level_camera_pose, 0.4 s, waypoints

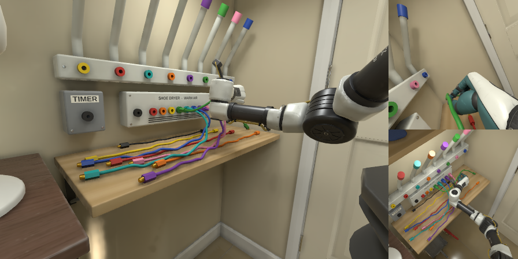R 151 21 832, -17 30 94, 95 -19 23, 0, tips 14 40 124, 17 51 126, 6 44 68, -10 42 60, -21 40 54. Base. Camera 979, 1 20 98, 100 -3 0
R538505458483530594595481523000t500500500i500500500m500500500r500500500l500500500 B500500500

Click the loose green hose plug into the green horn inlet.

R538506457484530594596481522000t501503499i501496499m500500499r500500499
